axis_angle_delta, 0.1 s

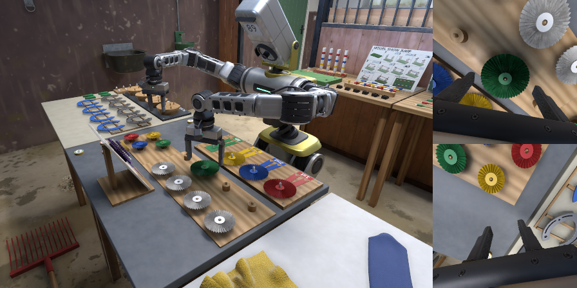R 401 -381 120, 0 0 -100, 64 -77 0, 48. L 436 49 66, 0 0 -100, 50 -87 0, 110. Base. Camera 893 721 537, -54 -71 -45, -80 60 0

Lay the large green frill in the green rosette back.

right position: 0.0 0.0 0.0
left position: 0.0 -0.1 -0.3
base: 0.0 0.0 0.0
